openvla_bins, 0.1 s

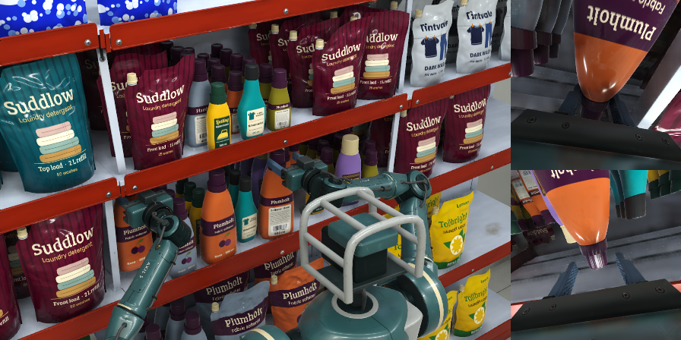R 75 -26 1819, -53 -40 75, -85 24 -47, 69. L -312 52 1681, -63 -42 66, -78 30 -55, 49. Base. Camera 2121, 0 -88 -47

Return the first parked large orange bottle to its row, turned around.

125 126 132 128 128 128 161 120 124 139 128 128 128 92 128 128 128
